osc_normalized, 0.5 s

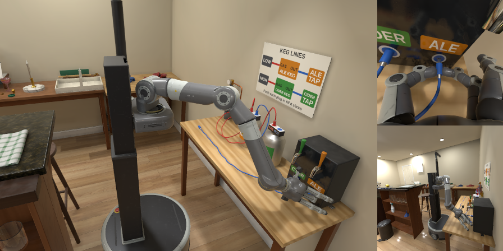R 724 -501 819, 87 -6 -50, 6 -98 21, 8, tips 0 -19 157, 30 95 176, 0 13 160, -30 95 177. Base. Camera -102 -1112 1610, 28 84 -47, 95 -30 4

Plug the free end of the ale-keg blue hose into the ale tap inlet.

[0.053, 0.010, 0.000, 0.000, 0.000, 0.000, 1.00, 0.000, 0.000, 0.000, 0.000, 0.000, 0.000, 0.000, 0.000, 0.000, 0.000, 0.000, 0.000, 0.000, 0.000, 0.000]
